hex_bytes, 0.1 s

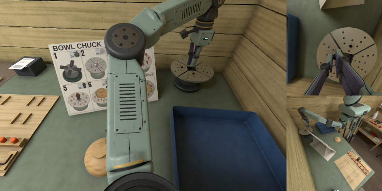R 226 313 530, 0 100 -2, -13 2 99, 6. Base. Head -2 45. Camera 1332, 0 71 71, 100 0 0

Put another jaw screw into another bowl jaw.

71784381D7F78007DBFFE800800800800800
